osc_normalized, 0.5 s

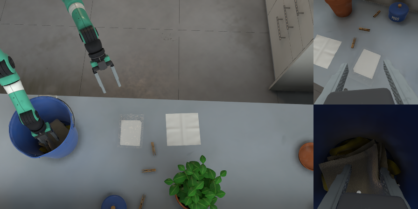R 215 -334 108, 18 -11 -98, -52 -86 0, 48. L 362 2 337, 61 -33 -72, -48 -88 -1, 60. Base. Camera 821 -314 1491, -20 30 -93, 82 58 1

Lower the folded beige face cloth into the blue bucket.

[-0.044, 0.061, 0.247, -0.027, -0.047, 0.005, -0.20, 0.000, 0.000, 0.000, 0.000, 0.000, 0.000, -0.50, 0.000, 0.000, 0.000]
